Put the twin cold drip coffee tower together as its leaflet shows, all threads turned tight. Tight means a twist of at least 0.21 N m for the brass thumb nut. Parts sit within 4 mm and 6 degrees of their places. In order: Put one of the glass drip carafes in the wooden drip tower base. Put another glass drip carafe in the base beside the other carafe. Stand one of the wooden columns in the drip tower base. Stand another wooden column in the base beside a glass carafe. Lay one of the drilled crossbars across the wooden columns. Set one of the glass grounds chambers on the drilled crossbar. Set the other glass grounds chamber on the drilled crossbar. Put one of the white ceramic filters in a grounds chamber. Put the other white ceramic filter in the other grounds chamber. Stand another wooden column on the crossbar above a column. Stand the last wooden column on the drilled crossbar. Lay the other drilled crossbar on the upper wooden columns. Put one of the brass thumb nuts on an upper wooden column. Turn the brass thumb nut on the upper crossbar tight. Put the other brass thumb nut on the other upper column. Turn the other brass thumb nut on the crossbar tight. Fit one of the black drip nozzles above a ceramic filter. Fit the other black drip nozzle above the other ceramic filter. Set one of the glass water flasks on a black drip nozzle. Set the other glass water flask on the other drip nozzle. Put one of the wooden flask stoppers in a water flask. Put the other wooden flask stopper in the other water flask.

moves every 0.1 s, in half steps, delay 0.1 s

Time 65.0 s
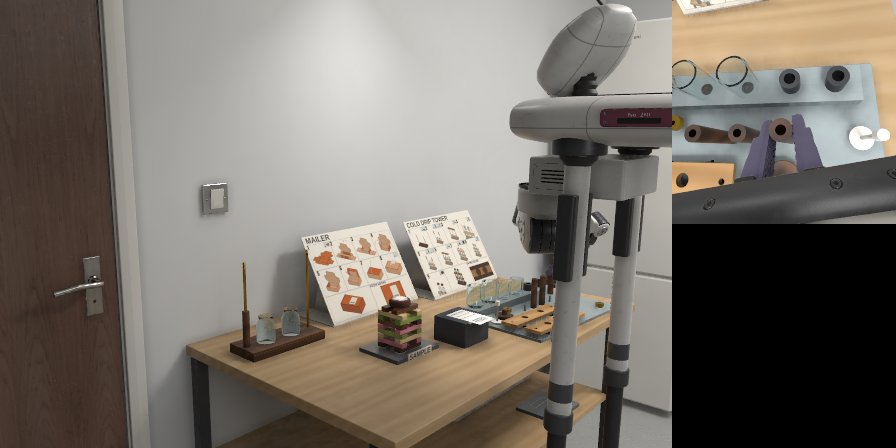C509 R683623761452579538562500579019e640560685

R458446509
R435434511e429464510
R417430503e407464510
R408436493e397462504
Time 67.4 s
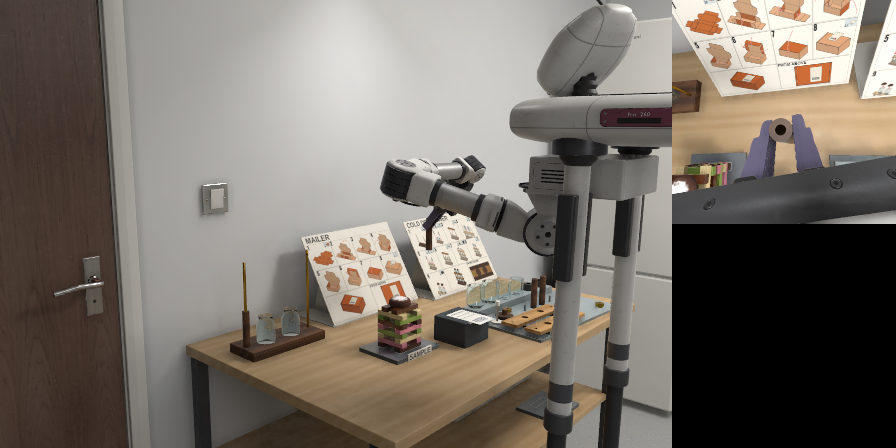C509 R568574718452579539562499579019e539529628

R400470453e474504403
R399472455
R399472457
R399472457
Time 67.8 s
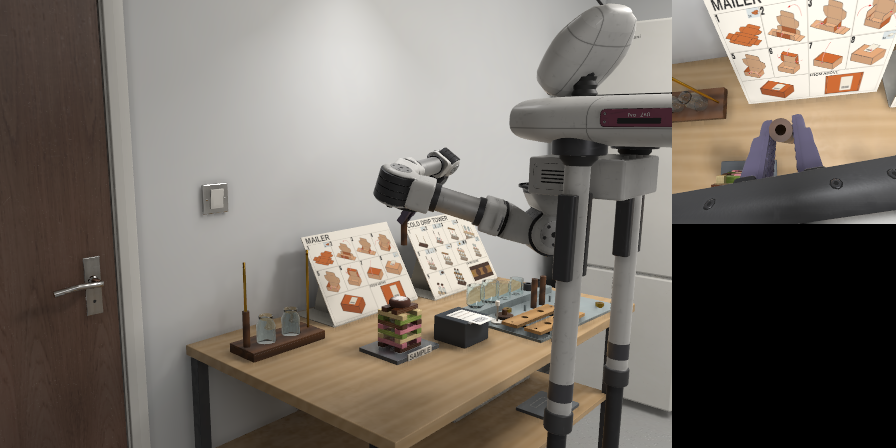C509 R547567708452579538562499579019e534530608

R396476458
R395478460e494522429
R395482462e497522438
R394484464
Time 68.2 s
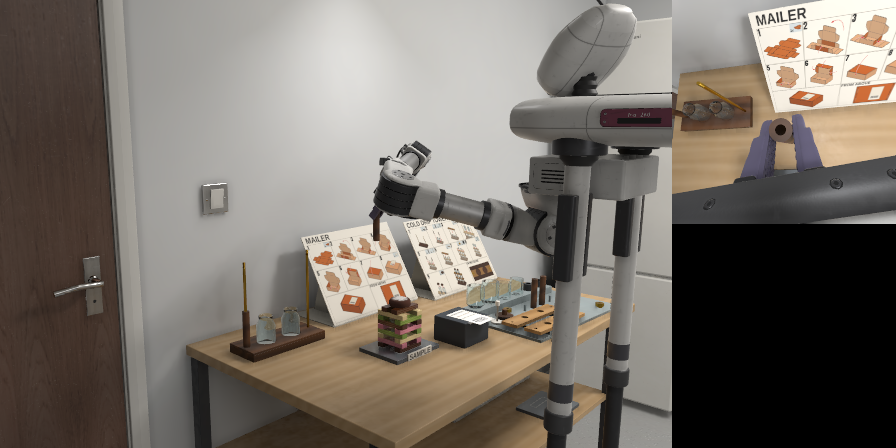C509 R525562699453579538562499579019e533533591

R393486466
R392490467502500501500
R395494471
R405496474
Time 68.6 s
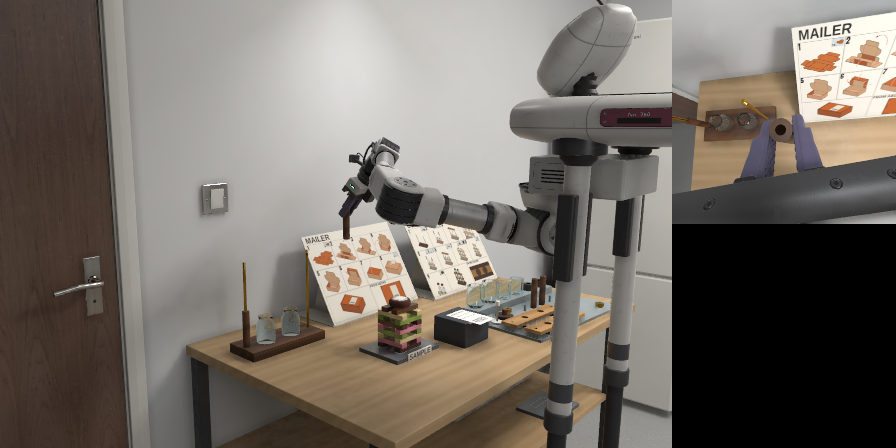C509 R502560691453579539562498578019e533536581

R427500483
R454502492
R479502498
hold
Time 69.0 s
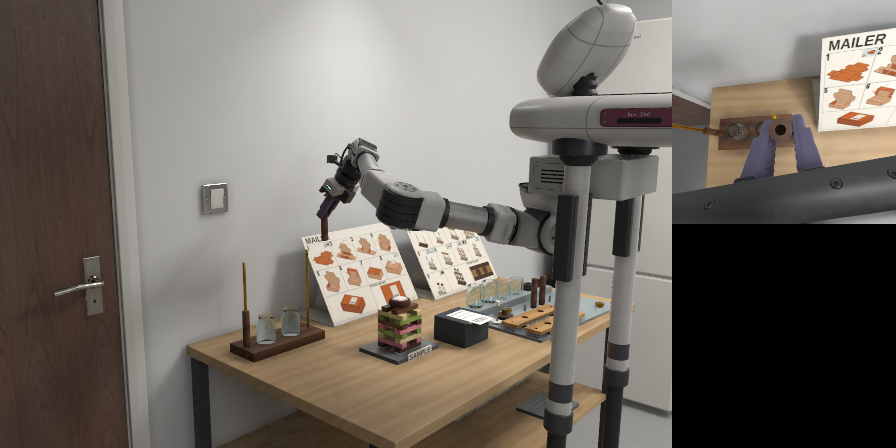C509 R489560688453579539562498578019e533538579

R500500500
hold
R498500499
R488502502
R473504504
R453506509497500501500
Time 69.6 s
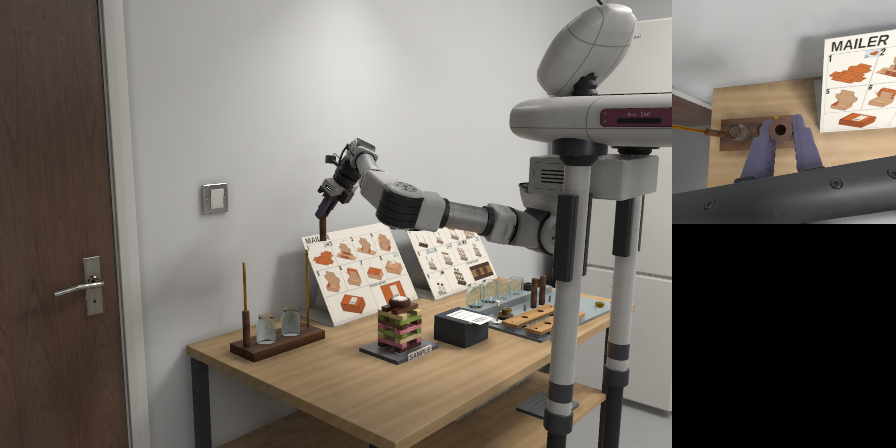C509 R488560688452579539562499579019e533538579

R444510512e493514527
R455520510
R474528505
R491526501
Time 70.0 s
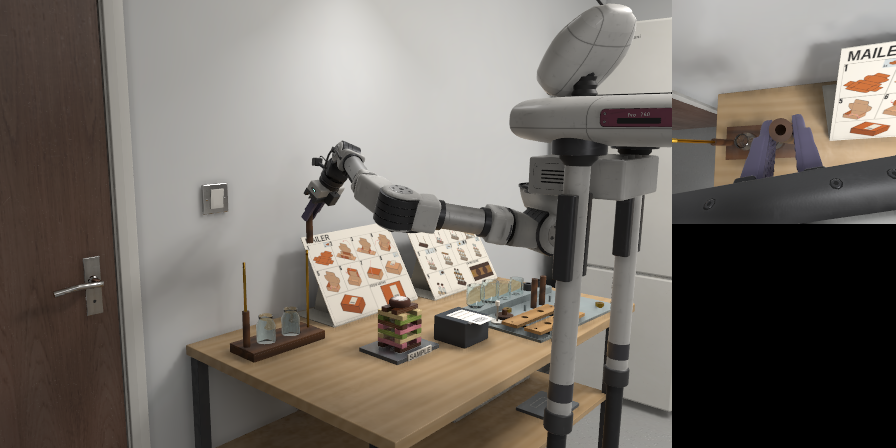C509 R478563690452579538562500579019e532541584

R498520499
R500518500
R500520500
R500520500
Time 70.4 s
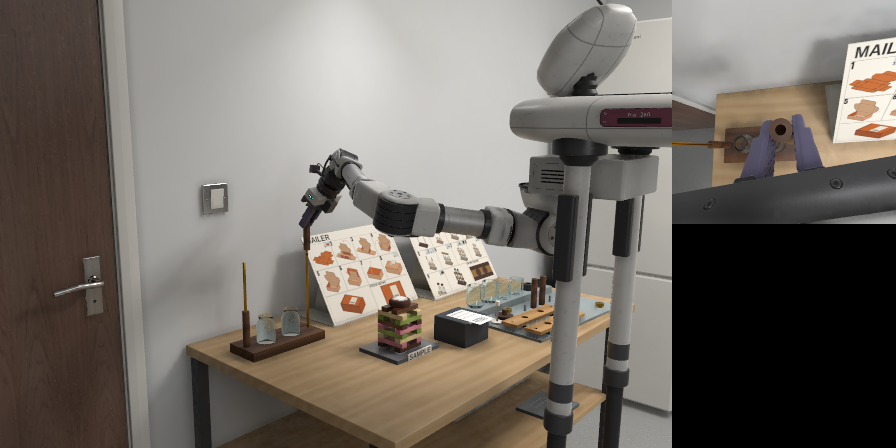C509 R476568690452579538562500579019e531543584

R500518500
R500514500
R500512500
R500508500
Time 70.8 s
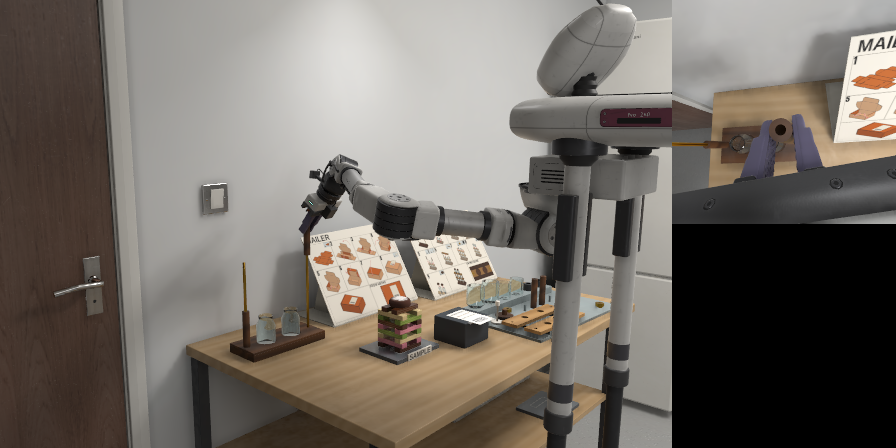C509 R476572690452579538562500579019e531545583

hold
hold
hold
R500512500
R500528500
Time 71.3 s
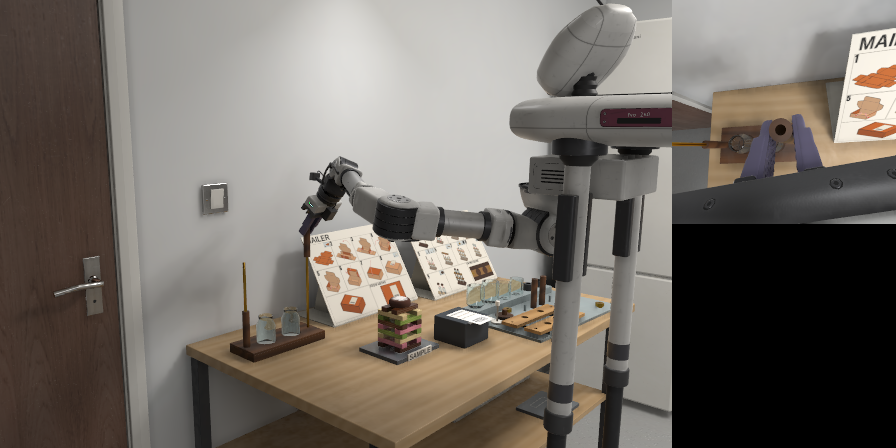C509 R476573690452579538562500579019e531545583

R500550500
R500566500
R500578500
R500580500
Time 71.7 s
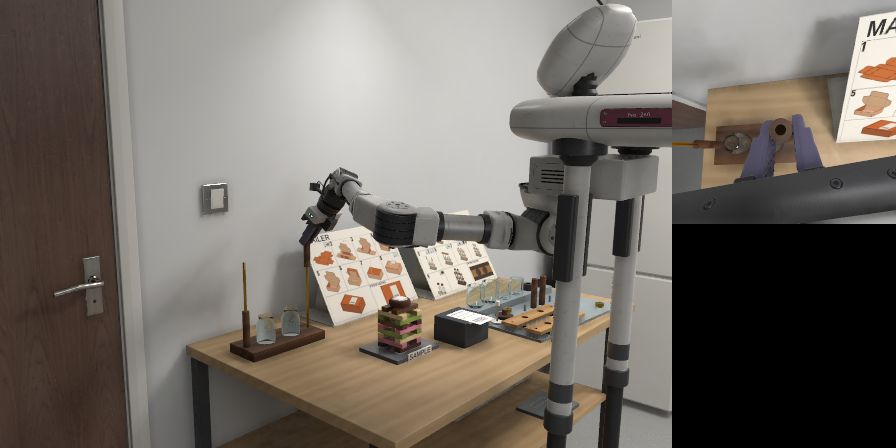C509 R476582690452579538562500579019e531550582

R500580500
R500580500e501546498
R500580500e502550501
R500580500
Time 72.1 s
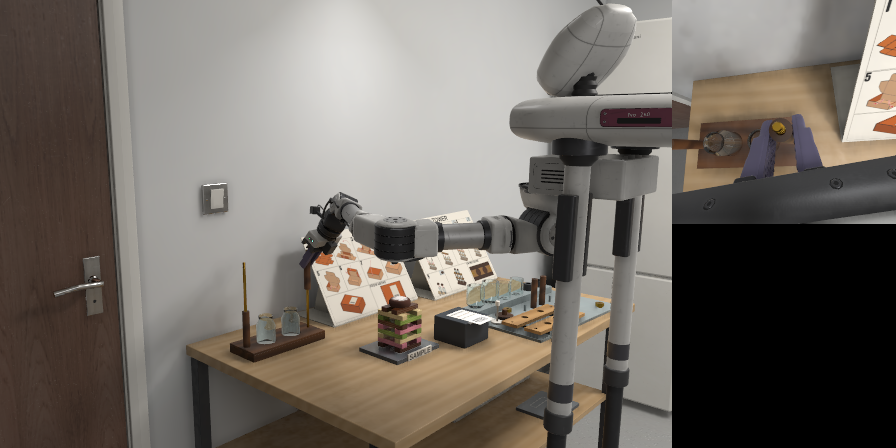C509 R476599690452579538562500579019e531559581

R501580498
R501578498
R498568499
R500558500
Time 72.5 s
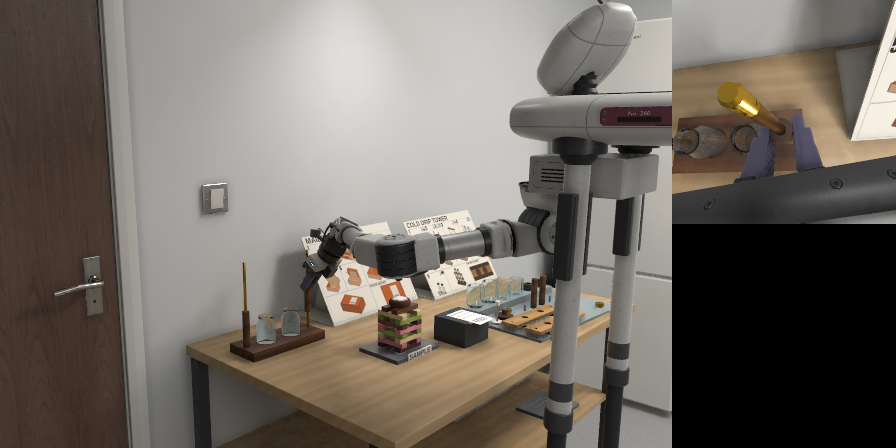C509 R476616690452579538562500579019e532568581

R500540500
R500524500
R500512500
R500510500
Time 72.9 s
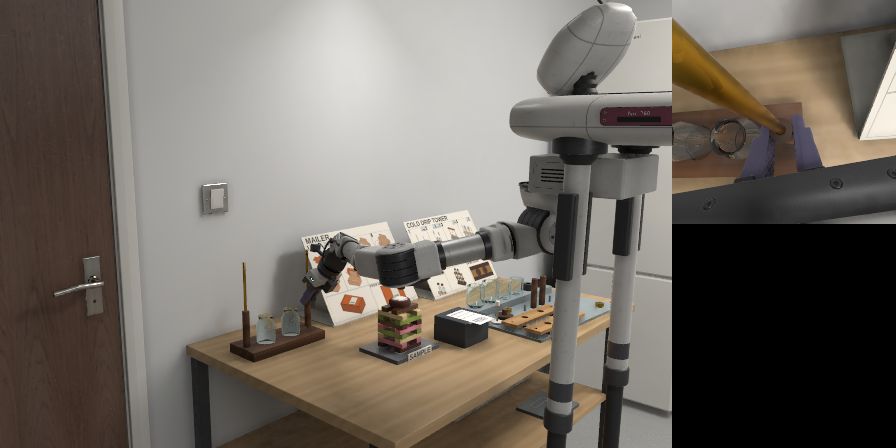C509 R476625690452579538562500579019e532572582

hold
hold
hold
R500500500500500500512
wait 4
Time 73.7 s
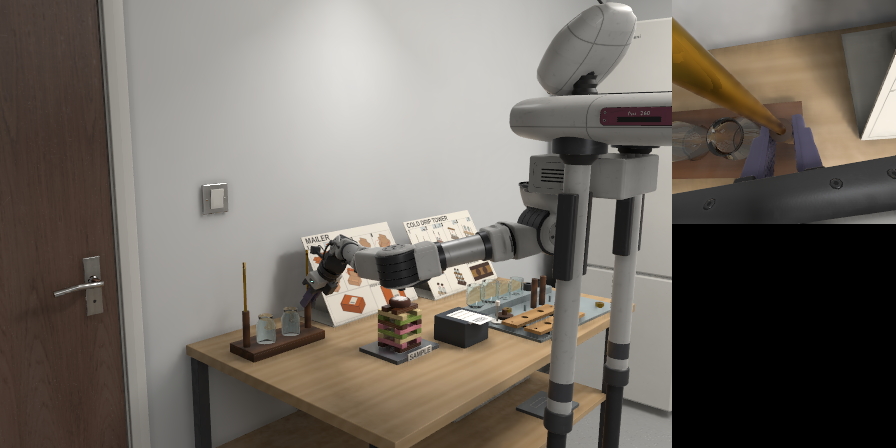C509 R476627690452579538562500579019e532573582

hold
hold
hold
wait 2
R509488495
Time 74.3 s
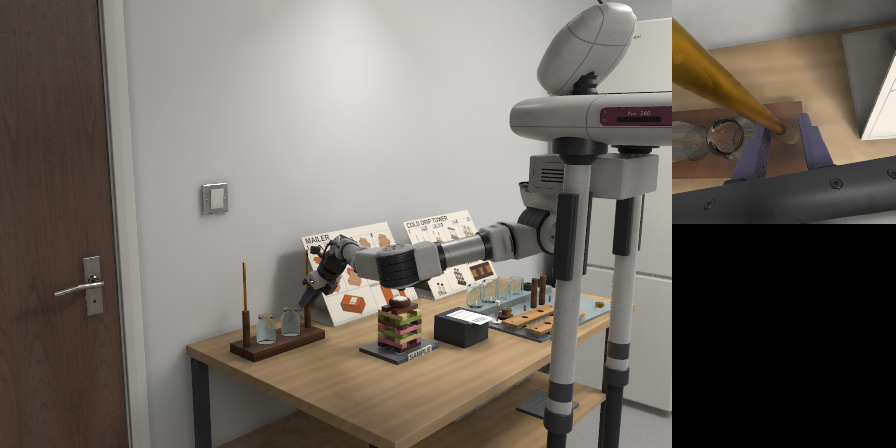C509 R476627690452579538562500579031e532573582

R516474487
R526456478e502484468
R535446473500498500500e503480465
R539446473499492497500e502476473
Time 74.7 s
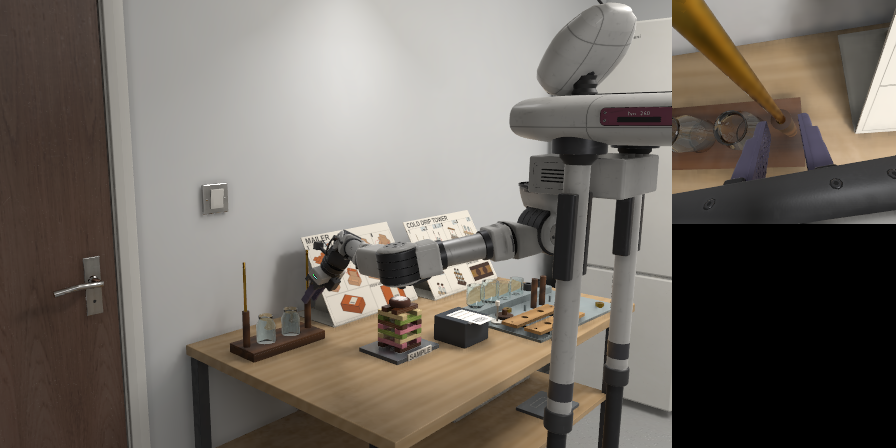C509 R479622688452579538562500579031e533571578

R546454477498486495500e500472485
R567466484494478493500e496476505
R589474493493472491500e493480523
R605488506494468489500e491492539
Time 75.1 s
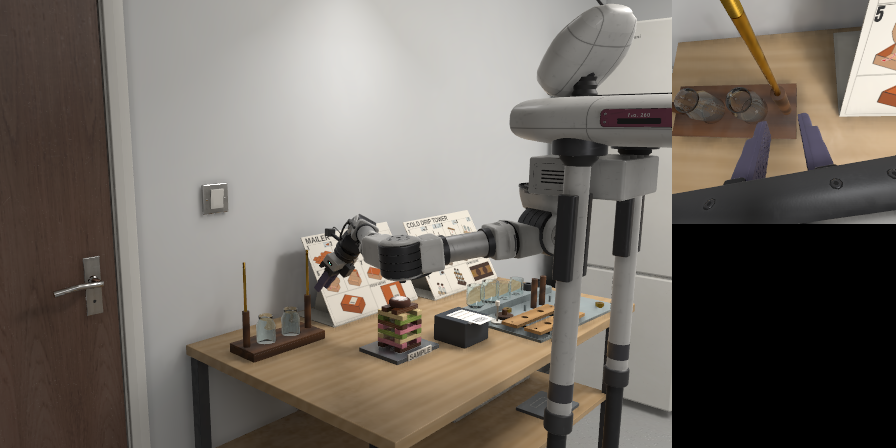C509 R490612683450581532553500584031e533566574

R612506515494466489537
R612520528496466490500
R609526533496468488500
R605528538496468488500e499526594
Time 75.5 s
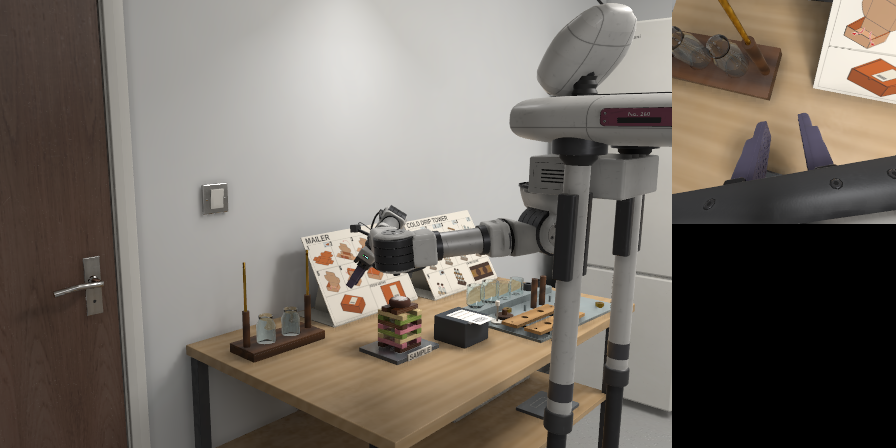C509 R512612686451585517532500595031e531565586

R604528542496468488500e503510605
R606530543496466488500e504474603
R605526538498466488500e509450601
R607522534501466487500e516458595
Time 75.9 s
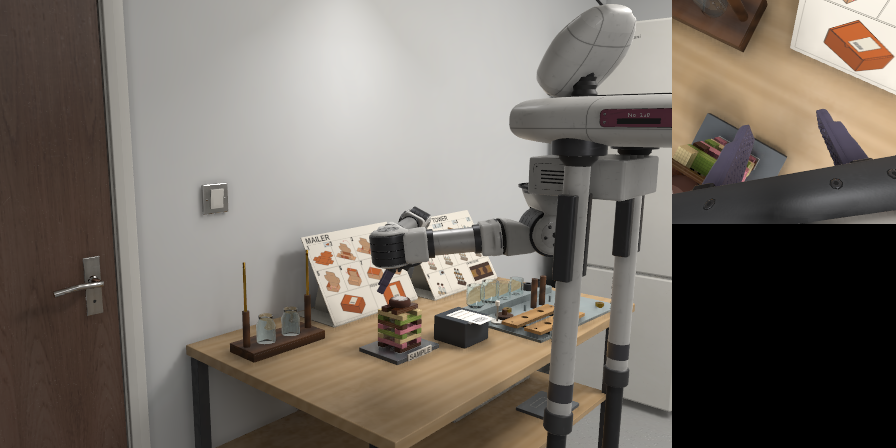C509 R535618695456590504509500600068e530565607

R611520530501468487500e521468588
R614516522501468487500e523468583
R615510514503466488500e526476575
R617504509503466488500e527492567
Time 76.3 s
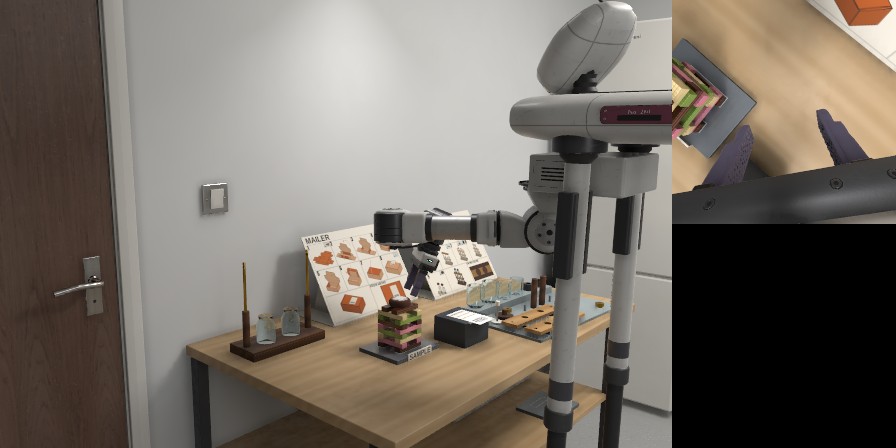C509 R558622701464593495485500599068e534557626

R618500502503468486500e527486562
R617502498505468487500
R617500493504466489500
R618500491504466489500
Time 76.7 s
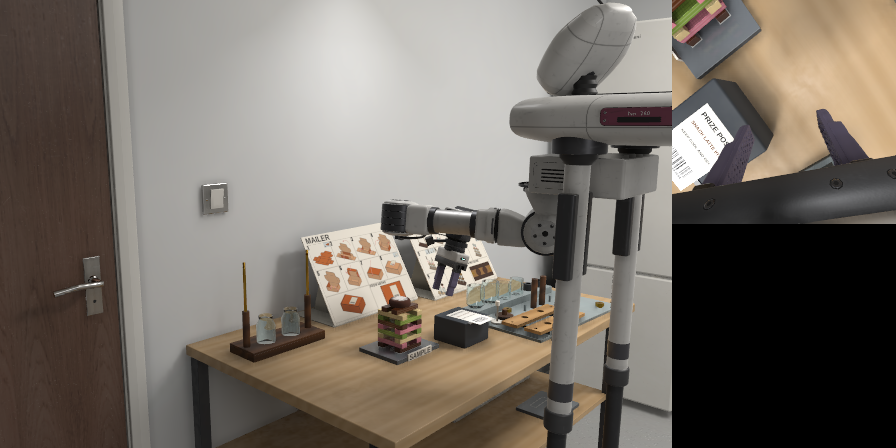C509 R583622703474596490462499592068e540555640

R619498490506468490500
R617500487506470490500
R616500486506472491500
R616502486504480495500
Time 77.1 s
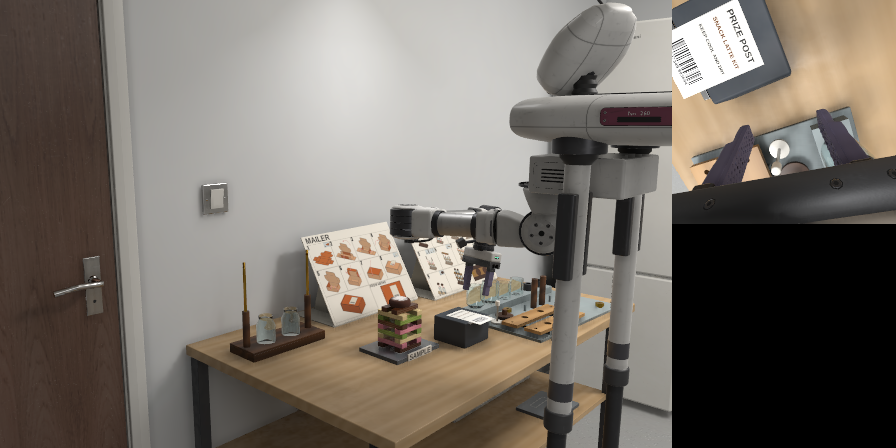C509 R608622701484598489441499581068e547560651

R614506484503488497500
R614510484
R612516485501498498500
R609526486
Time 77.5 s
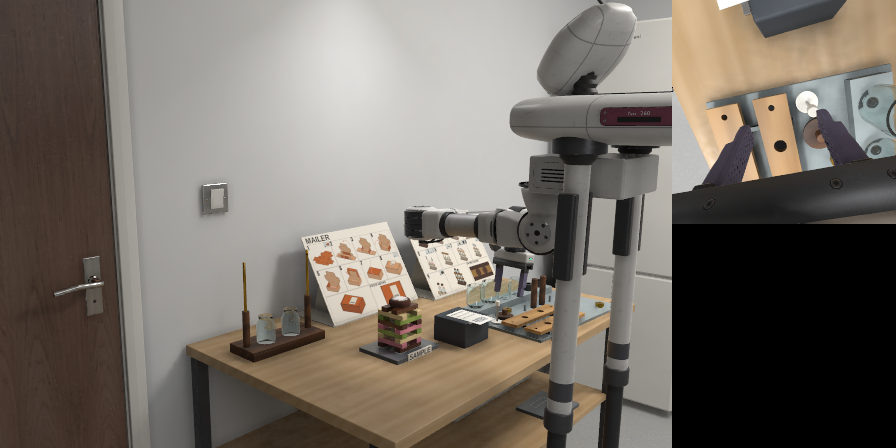C509 R633623698487599490433499574068e559562664

R606536489
R596550491
R580558494
R551552497
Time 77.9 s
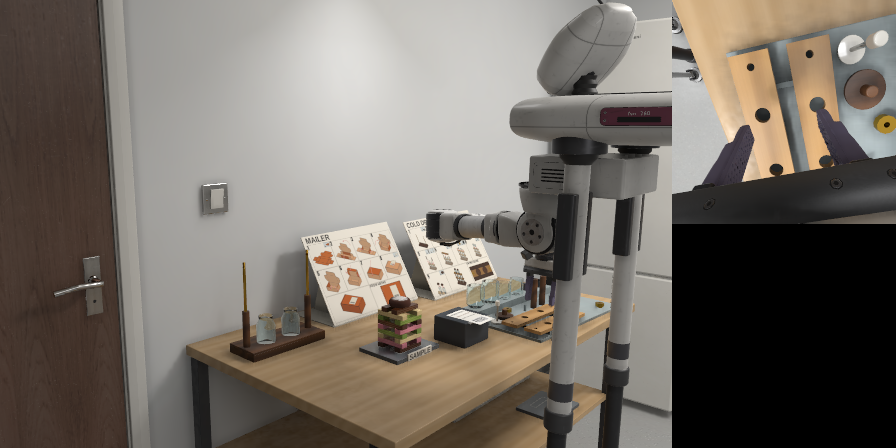C509 R655631696487599490433499574068e576567675

R528538500
R510520502
hold
hold
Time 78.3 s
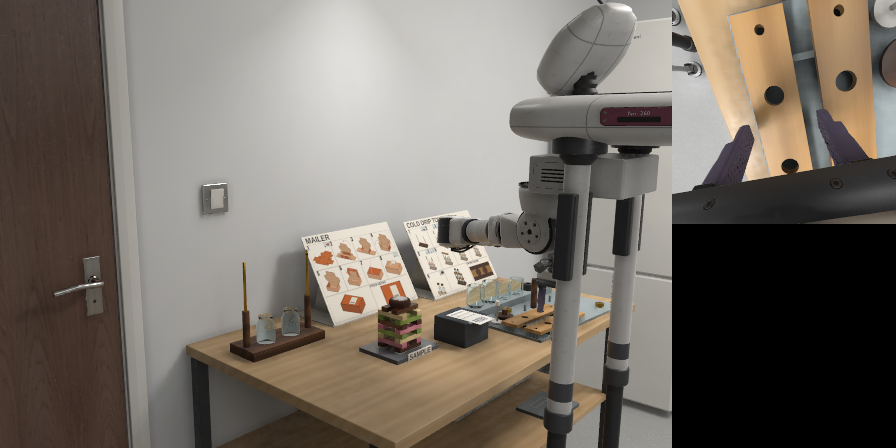C509 R663639696487599490433499574068e583571678

hold
R503504497499502502500
R507510494497504501500
R506518496
R503524499
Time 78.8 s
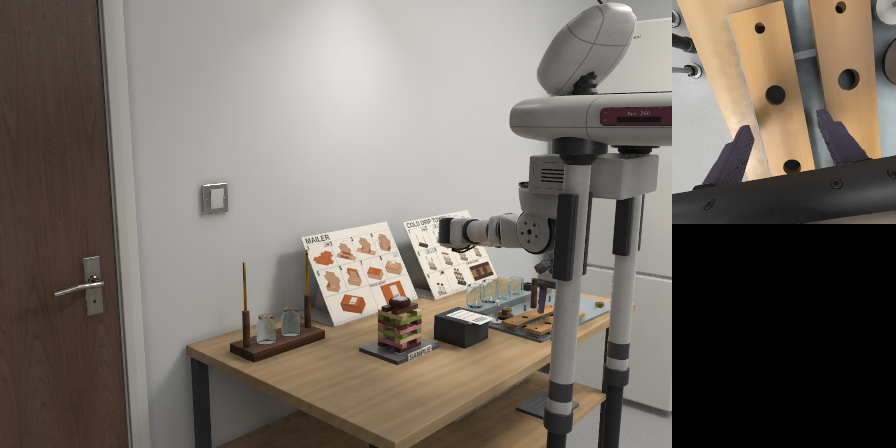C509 R663640695487598489434499575068e584572678

R501524498
R501516498
R500508500
hold
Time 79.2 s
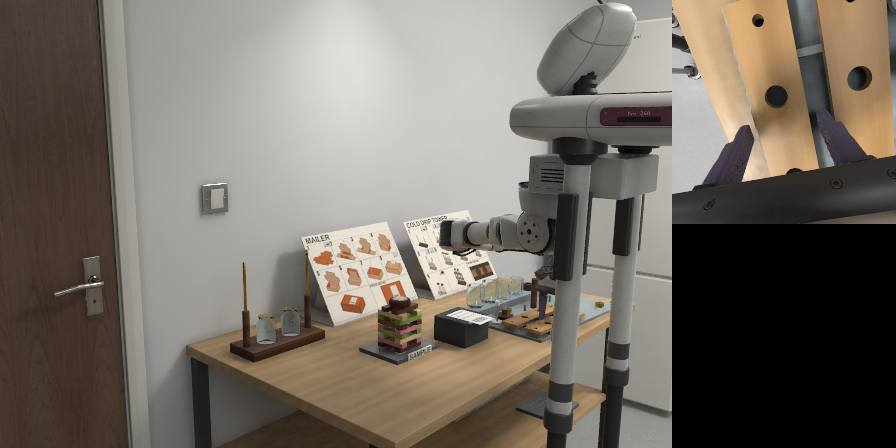C509 R664645695487598489434500575068e585574678

hold
R500500500500500500460
R500500500500500500460
R500500500500500500460
hold
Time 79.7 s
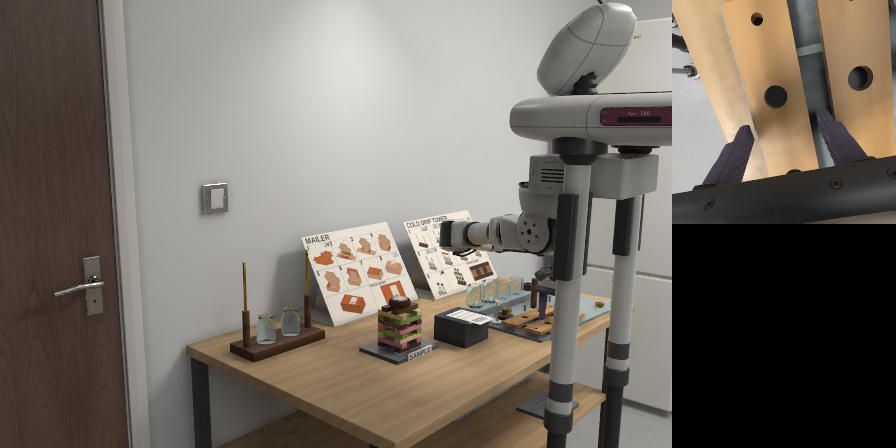C509 R664645695487598489434500575064e585574678

R500500500500500500460
R500500500500500500490
R500500500500500500490
R500500500500500500490
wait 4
R500486500
R500474500
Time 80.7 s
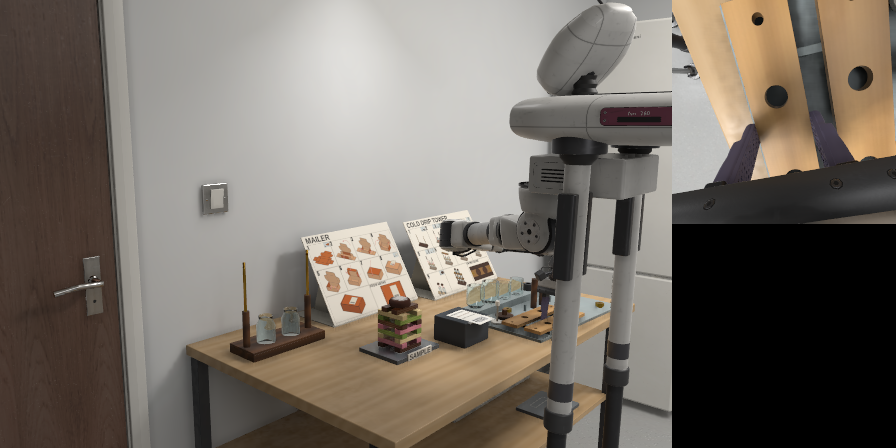C509 R664645695487598489434500575053e585574678

R498470499e496492500
R492470499
R475460498
R454448497
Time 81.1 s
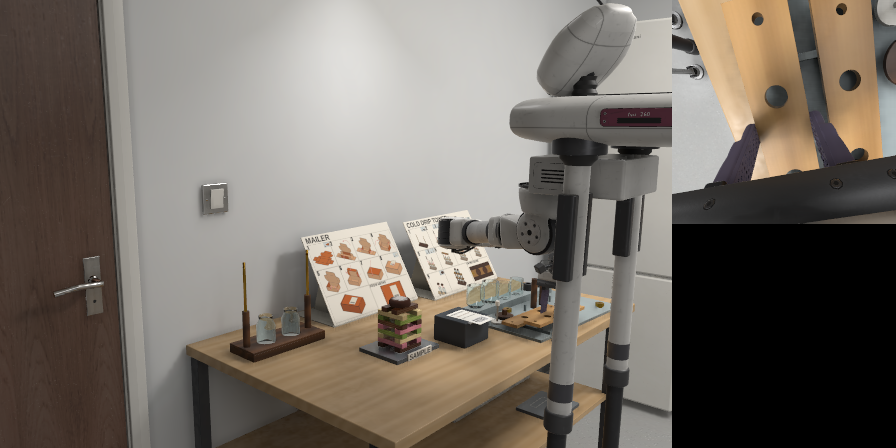C509 R662639695487598489434500575053e583572678

R435440491
R420434489
R414434489
R409438489e421448449
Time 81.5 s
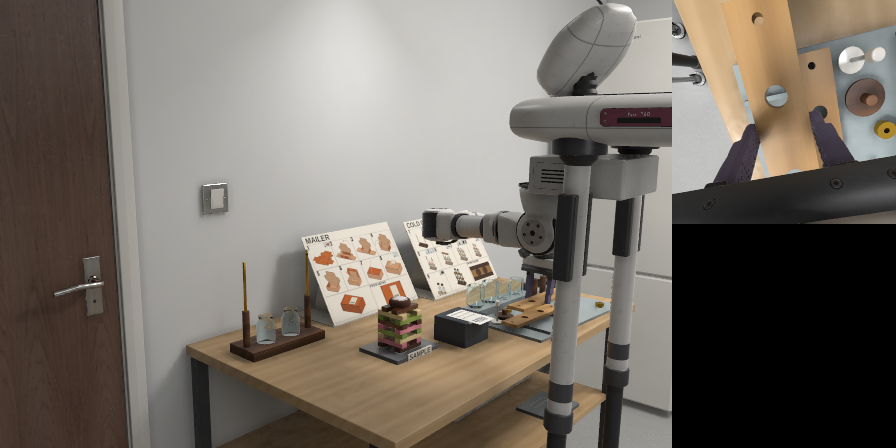C509 R648625693487599489434500575053e571565673

R406442488
R404446487499498502500e424440433
R400454486e428454428
R398458485
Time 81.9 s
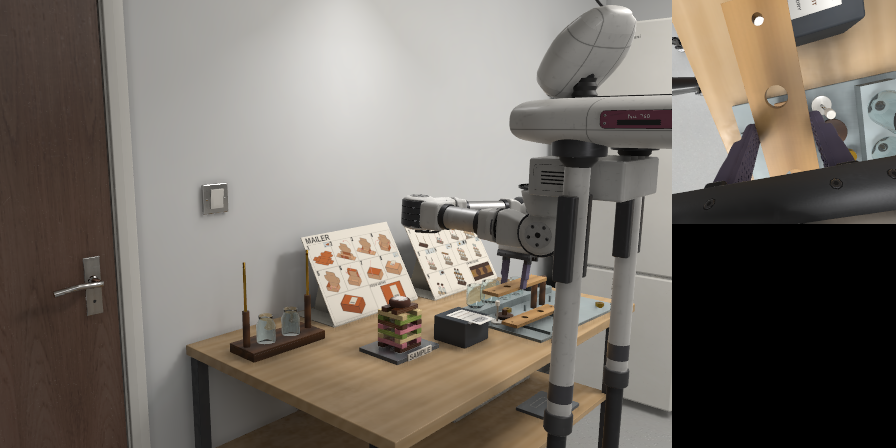C509 R628614690487599489434499575053e555554660

R396466484e435458411
R395476483500498500500e442446403
R393478483e449462402
R393482483
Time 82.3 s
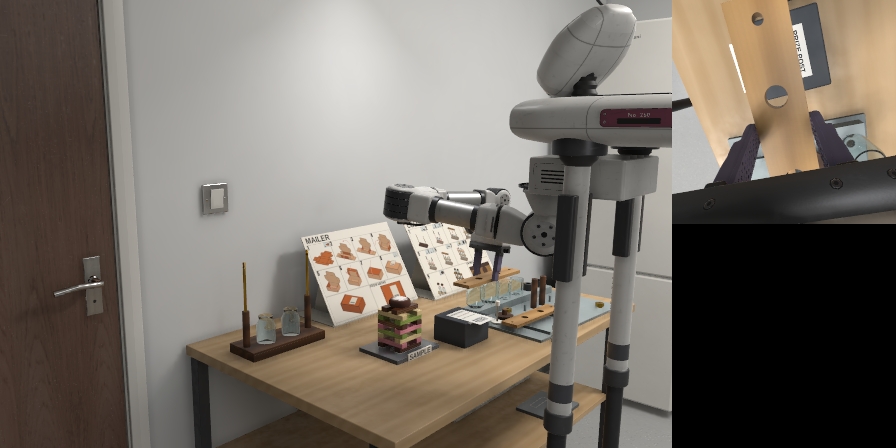C509 R606607686487599489433499574053e542545641

R392490480
R392492478
R392494478500498500500
R392494478
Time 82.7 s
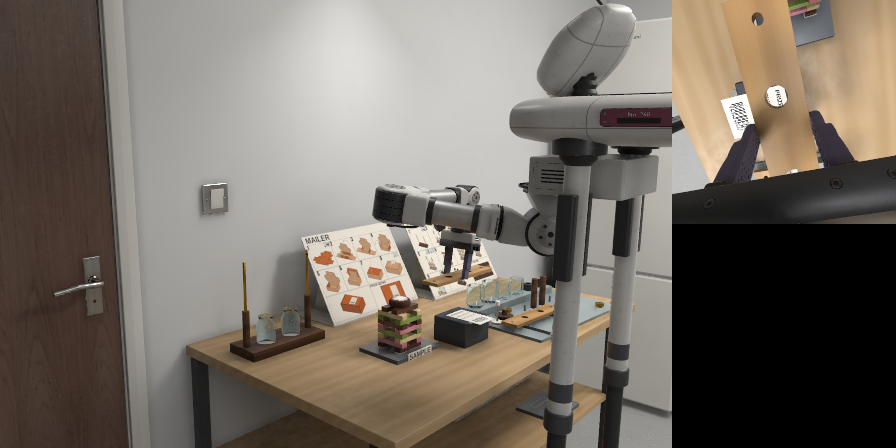C509 R583605681487599489433500574053e533543620

R391492477
R391488476
R393486476499498502500
R393482476
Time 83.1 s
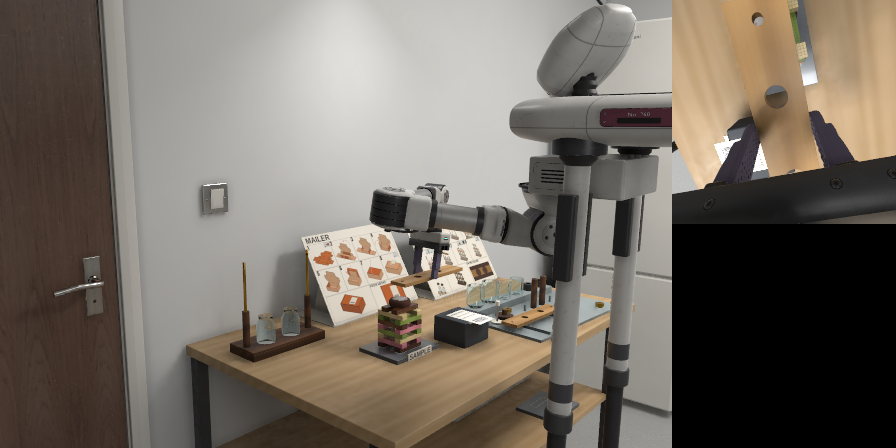C509 R560603676488599489432500574053e531543601

R394478474e502500442
R396476475
R398474476
R398468476
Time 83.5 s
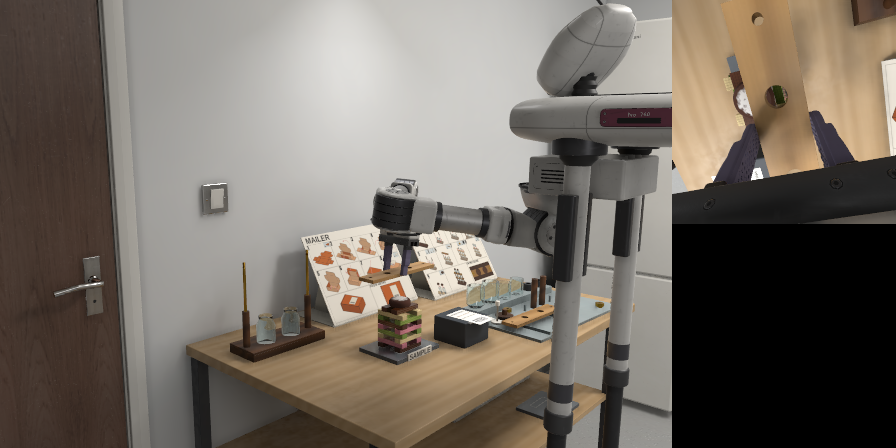C509 R537598670488599488432500573053e531543588

R398466474500498500500
R398466476
R398464476
R399462479e510460491
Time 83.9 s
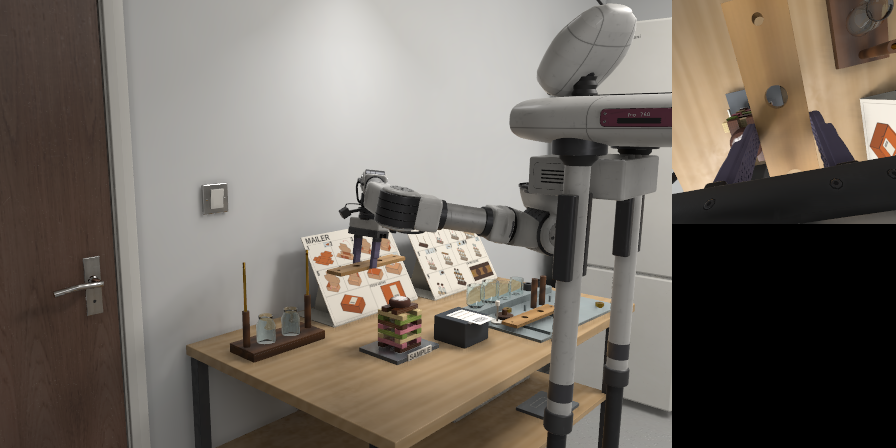C509 R516591664488599488431501573053e532540582

R398460480501498503500e509460499
R399460483e504474512
R397462489
R396464495
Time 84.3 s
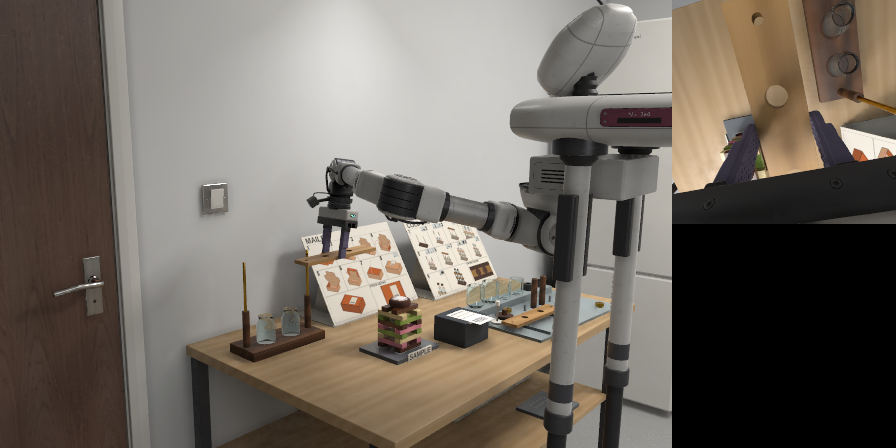C509 R494583660488599489431500572053e534534582

R400468503
R408476508
R433490512
R458500513
